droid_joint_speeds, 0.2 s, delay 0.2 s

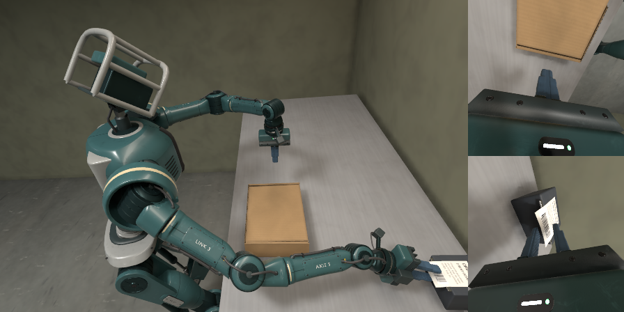R joints 48 32 -31 46 -1 -22 -42, 741 -478 81, 88 -31 -35, 33 -11 94, 27. L joints 88 16 -80 80 85 -99 -47, 505 42 188, 1 1 -100, -94 34 0, 0. Torso joints 385. Base. Camera 191 -812 828, 15 82 -56, 96 -25 -11

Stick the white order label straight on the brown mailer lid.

[0.00, 0.00, 0.00, -0.01, 0.00, 0.01, 0.00, 1.00, 0.00, 0.00, 0.00, -0.01, 0.00, 0.00, 0.00, 1.00, 0.000, 0.000, 0.000, 0.00]
